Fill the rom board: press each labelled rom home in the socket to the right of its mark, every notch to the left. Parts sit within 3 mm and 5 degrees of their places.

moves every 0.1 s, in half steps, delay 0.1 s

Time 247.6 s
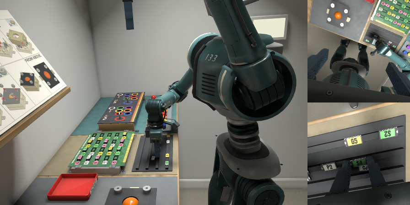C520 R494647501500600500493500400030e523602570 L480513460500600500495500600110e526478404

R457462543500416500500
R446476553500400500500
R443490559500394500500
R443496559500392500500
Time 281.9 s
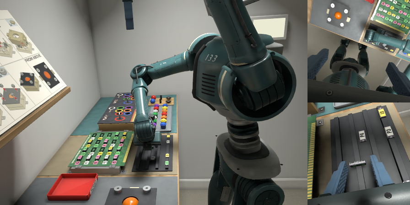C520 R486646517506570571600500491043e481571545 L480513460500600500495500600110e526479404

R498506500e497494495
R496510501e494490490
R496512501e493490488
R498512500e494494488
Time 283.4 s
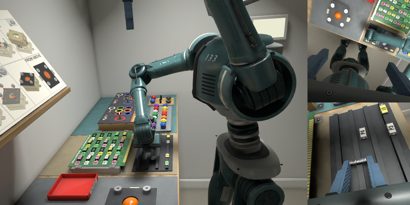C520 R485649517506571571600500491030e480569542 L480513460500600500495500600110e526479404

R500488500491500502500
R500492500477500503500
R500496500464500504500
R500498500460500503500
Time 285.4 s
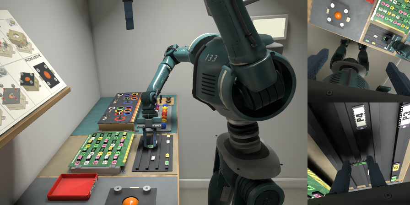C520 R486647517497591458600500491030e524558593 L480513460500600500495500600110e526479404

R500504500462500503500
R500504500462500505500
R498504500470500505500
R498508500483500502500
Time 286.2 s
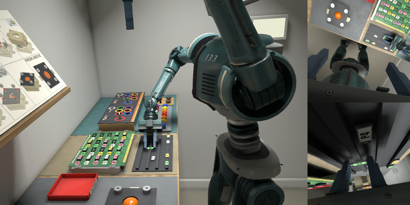C520 R486650516494570429600500491030e530561595 L480513460500600500495500600110e526479404

hold
hold
R502496499
R502490499
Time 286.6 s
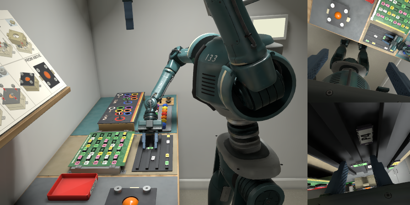C520 R486650517493571430600500491042e530561594 L480513460500600500495500600110e526479404

R502486500506498499500
R502486499519498496500
R500488498532500495500e480478497
R500490498536500496500e473480494
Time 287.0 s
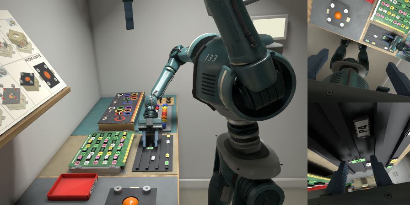C520 R486648516495575434600500492042e530559595 L480513460500600500495500600110e526479404

R498488500536500496500
R500490502536502496500
R500490502536502496500
R500490500536500496500
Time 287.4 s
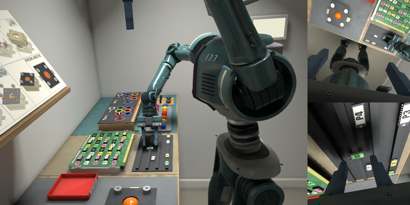C520 R486646516497590456600499492042e524556593 L480513460500600500495500600110e526479404

R500492500536500496500
R500494500536500496500
R500494500536500496500
R500496500536500496500e435498460
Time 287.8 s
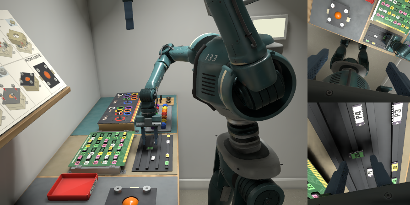C520 R486644517499598480600500491042e515556589 L480513460500600500495500600110e526479404

R500498500529500499500
R500500502515500499500
R501500502
hold
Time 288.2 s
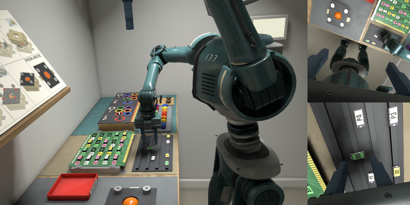C520 R486643517500600500600500491042e505556582 L480513460500600500495500600110e526478404

hold
R498520501500502500500
R497538503
R499536504
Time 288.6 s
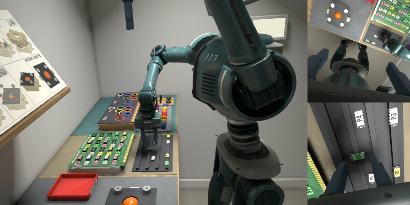C520 R486644517500600500600500491042e505556582 L480513460500600500495500600110e526478404

R498520501500500500472
hold
hold
hold
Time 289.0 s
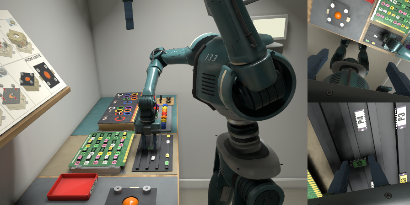C520 R485649517500600500600500491031e504559581 L480513460500600500495500600110e526478404

R500494500
R500470500
R495448503500496500500
R471450520500476500500e511464513
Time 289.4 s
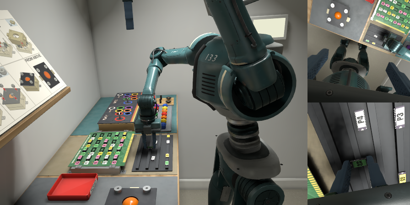C520 R485647517500600500600500490030e505558582 L480513460500600500495500600110e526478404

R443468540500454500500
R422486554500434500500
R412494560500422500500
R408498561500414502500
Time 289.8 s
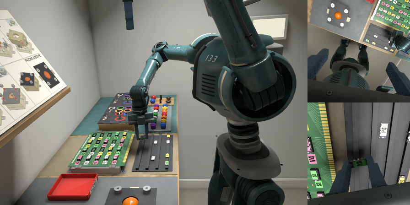C520 R475640524500600500598500520030e507552584 L480513460500600500495500600110e526479404

R407500563501412502500
R409500563501412502500
R409500563501412502500e475496482
R410502561500414502500
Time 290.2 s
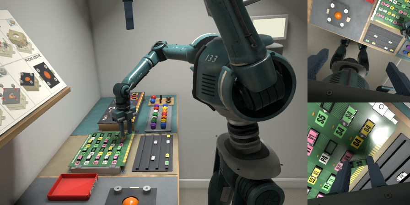C520 R456640537500600500568500573030e506551583 L480513460500600500495500600110e526479404

R412506560501422502500
R429514549502436500500
R449518535502452500500
R473514518500472500500
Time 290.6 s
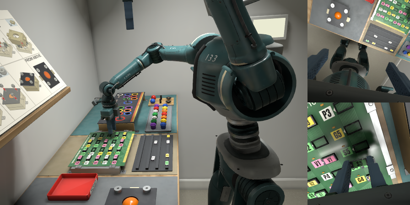C520 R438641549500600500521500598030e499552578 L480513460500600500495500600110e526479404

hold
hold
hold
R501508504502500500500
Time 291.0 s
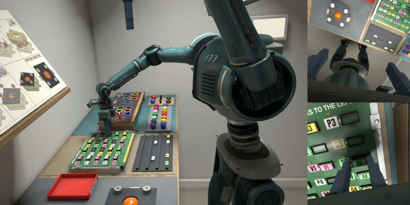C520 R435643551500600500509500600030e498554576 L480513460500600500495500600110e526479404

R501514506502498500500
R501516504
R500514500
R500520502
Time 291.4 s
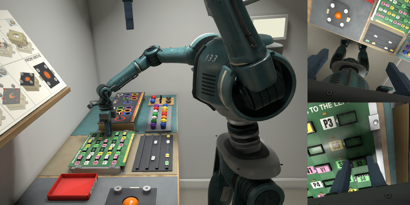C520 R435645552500600500508500600030e497555576 L480513460500600500495500600110e526479404

R500528500
R500530502
R501524502500500500500
R501510502
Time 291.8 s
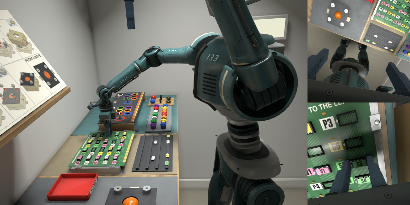C520 R435646552500600501508499600031e497556575 L481512459500600500495500600110e526479404

R501496502
R502494500
hold
hold
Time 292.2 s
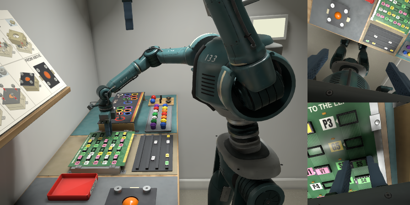C520 R435646552500600501508499600030e497556576 L480513460500600500495500600110e526479404

hold
R500494500500500500512
hold
hold
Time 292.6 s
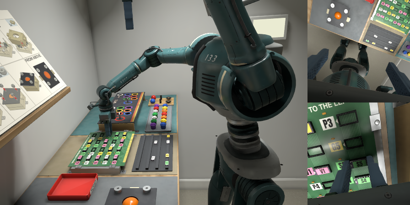C520 R435646552500600501508499600031e497556576 L480513460500600500495500600110e526479404

hold
R500498500
R500488500
R505478497
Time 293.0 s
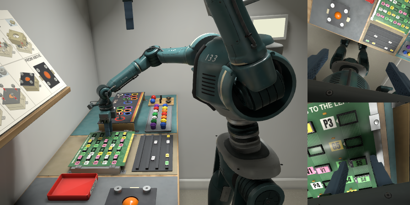C520 R435645552500600501508499600042e498555576 L480513460500600500495500600110e526479404

R527478473
R551486448e515480516
R569494432
R575496425
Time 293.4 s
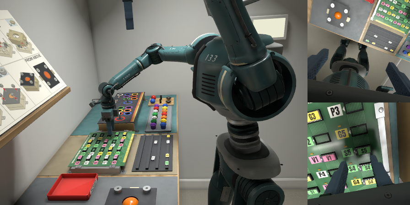C520 R440641547500600501508499600042e500552578 L480513460500600500495500600110e526479404

R578500422
R578500422
R578500422
R578500422
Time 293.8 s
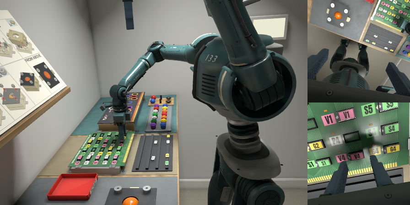C520 R456640531499600501508499600042e502551580 L480513460500600500495500600110e526479404

R578502422
R578502422499502498500e474502478
R580502422
R578500422
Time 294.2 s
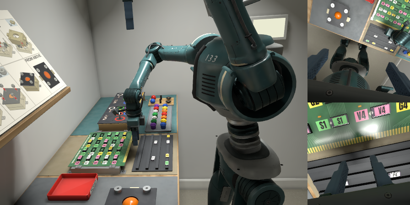C520 R473641515499600501508499600042e498552577 L480513460500600500495500600110e526479404

R580500422
R578500422
R577506424
R575512425
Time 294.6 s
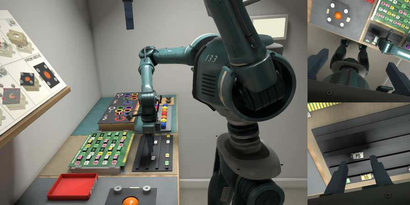C520 R489640498500600500509500600042e490555568 L480513460500600500495500600110e526479404

R559520440
R538526460
R519520480
hold
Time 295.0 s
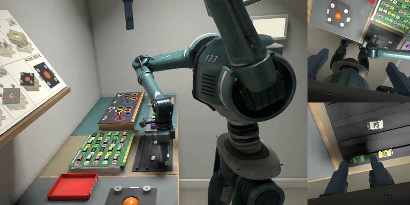C520 R502644486500600500509500600042e483563554 L480513460500600500495500600110e526479404

hold
hold
hold
R499516504
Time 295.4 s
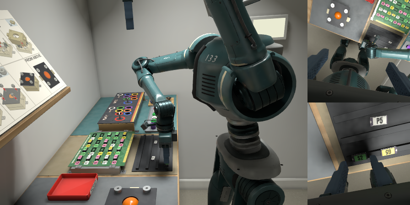C520 R503645485500600500509500600042e483564553 L480513460500600500495500600110e526479404

R499530506
R499528504
R498516501
R500508500
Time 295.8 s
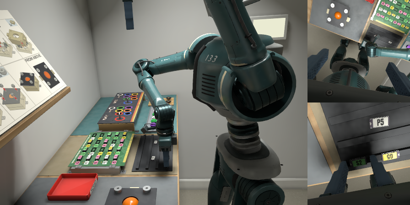C520 R502650486500600500509500600042e484566553 L480513460500600500495500600110e526479404

hold
hold
R500500500500500500472
hold
hold
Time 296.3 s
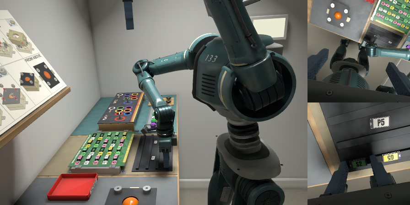C520 R503650486500600500509500600037e484567553 L480513460500600500495500600110e526479404

hold
hold
hold
R500492500
R500478500
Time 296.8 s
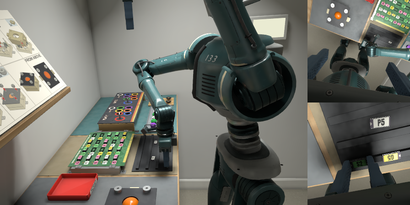C520 R503650486500600500509500600030e484567553 L480513460500600500495500600110e526479404

R488462507
R466450521
R442454536e516446545
R423472550e525450553
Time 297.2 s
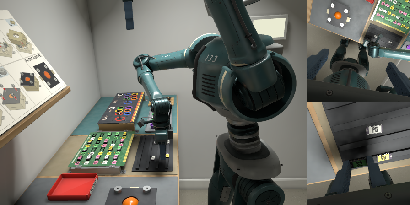C520 R498642489500600500509500600030e484562557 L480513460500600500495500600110e526479404

R411488557e529466550
R408496559e529478544
R408498559e523480532
R406500558
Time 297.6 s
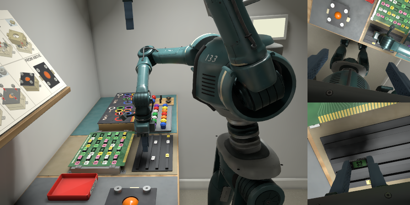C520 R479639500500600500509500600030e490554567 L480513460500600500495500600110e526479404

R406500558
R406500558
R406498558
R408500559
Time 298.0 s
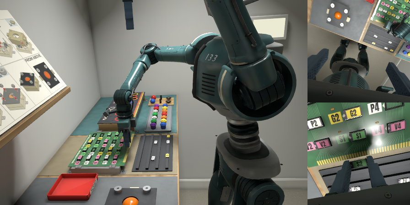C520 R460639512500600500509500600030e493552571 L480513460500600500495500600110e526478404

R408500559
R408500559
R408502559500498502500
R408504559
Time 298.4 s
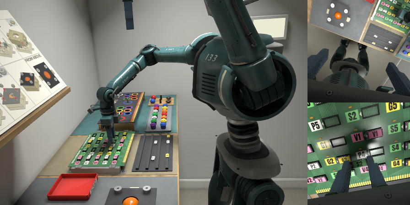C520 R440639525501600500509500600030e492553570 L480513460500600500495500600110e526478404

R418510553
R438516539
R462516524
R483510510
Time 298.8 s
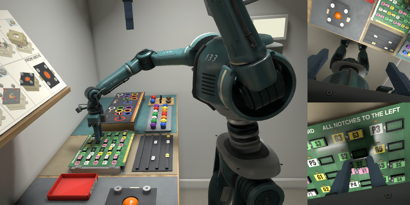C520 R425642534500600500508500600030e488557564 L480513460500600500495500600110e526478404

hold
hold
hold
R500506500
R498514500
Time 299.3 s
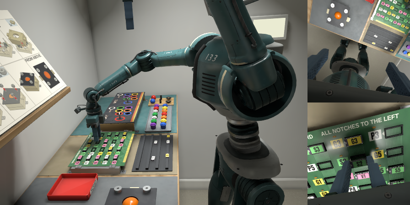C520 R424643535500600500508500600030e487558563 L480513460500600500495500600110e526478404

R499516498
R498516500500502500500
R500520500
R500526500
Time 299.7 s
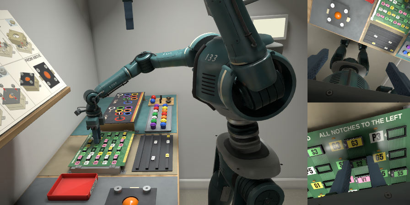C520 R423645535500600500509500600030e487559562 L480513460500600500495500600110e526478404

R502528500
R502524500
R502510500
R502496500e503488507
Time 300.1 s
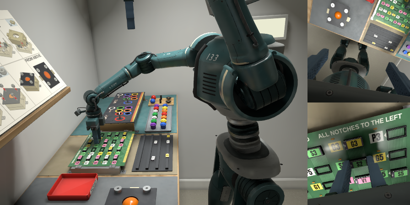C520 R423646535500600501509499600030e486560561 L481513460500600500495500600110e526478404

R502494500
hold
hold
R500494500500500500512
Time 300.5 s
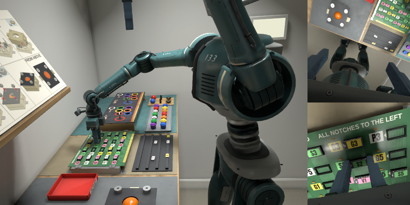C520 R423646535500600500509500600030e486559561 L480513460500600500495500600110e526479404

hold
hold
hold
R500494498
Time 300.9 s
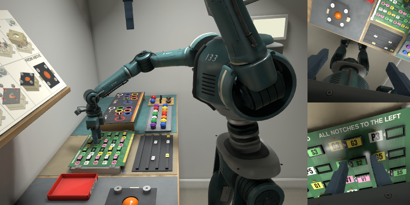C520 R423645535500600501509499600042e487558561 L480513460500600500495500600110e526478404

R500482498
R516476492500514500500
R546480480500542500500
R573490470500570500500
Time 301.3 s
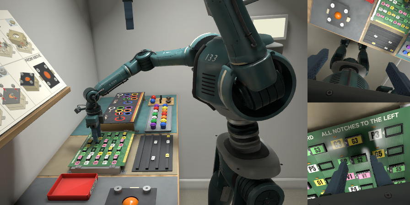C520 R425642534500600500513500599042e487556563 L480513460500600500495500600110e526478404

R584496464498590500500
R589498461499600498500
R589500463499602498500e521488525
R589502461500604498500e518488521
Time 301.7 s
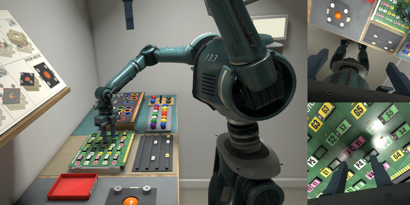C520 R441640527500600500566500575042e493553571 L480513460500600500495500600110e526478404

R589500461499606498500
R589500461499606498500
R589502463500604498500e520522519
R589502461500604498500e519528517
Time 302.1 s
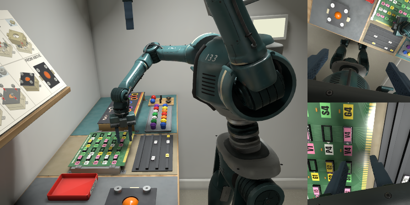C520 R460640519500600500599500511042e497551576 L480513460500600500495500600110e526479404

R589500461500606500500e512522509
R587500463500606500500
R587502463500604498500
R589502461499604498500
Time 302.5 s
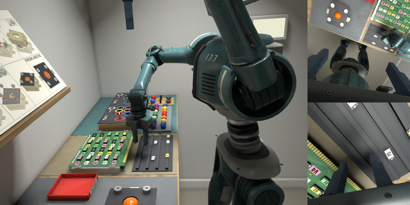C520 R478640511500600500580501440042e500556578 L480513460500600500495500600110e526478404

R591506462500602500500
R587514463500598500500
R571524469500582498500e491546477
R548528478500562498500e494538482
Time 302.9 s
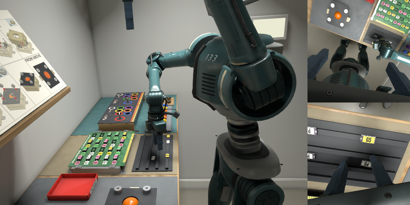C520 R497642504500600500521500402042e500565576 L480513460500600500495500600110e526478404

R525520489500536500500e498524489
hold
hold
hold
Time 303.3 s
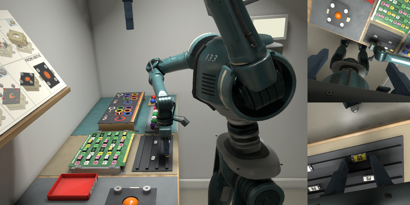C520 R504645501500600500491500400042e499570573 L480513460500600500495500600110e526479404

R500516498
R500528498
R502526499
R500514500500500500472
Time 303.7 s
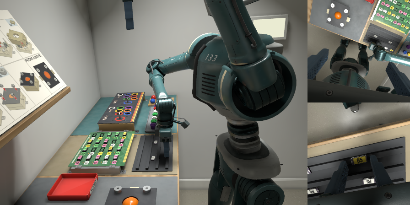C520 R504648500500600500491500400042e499572573 L480513460500600500495500600110e526479404

R500506500
R500502500
hold
R500498500
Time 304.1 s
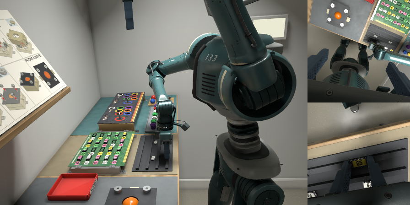C520 R504650500500600500491500400031e499573572 L480513460500600500495500600110e526479404

R500486500
R495470503500494500500
R478456515500470500500
R454450530500444500500e504436526
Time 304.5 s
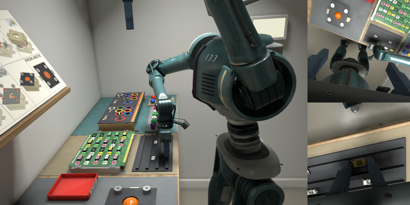C520 R504647501500600500493500400030e499571573 L480513460500600500495500600110e526479404

R434462544500422500500e510426529
R422480552500408500500e518440529
R417492557500402500500e521458523
R415498556500400500500e518466521
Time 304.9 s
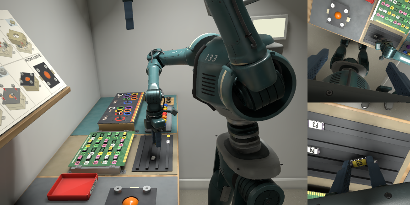C520 R491640509500600500542500409030e501558579 L480513460500600500495500600110e526479404

R415500558500400500500e513476513
R415500556500400502500e508480508
R415500556500400502500
R415498558501398502500
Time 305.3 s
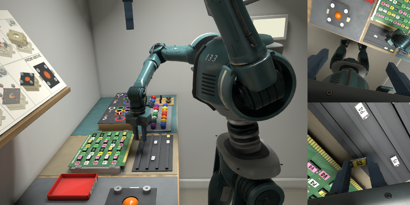C520 R474640520501600500591499459030e504553582 L480513460500600500495500600110e526478404

R417500557501400502500
R417500557500400502500
R415500556500400500500
R415500556501400502500
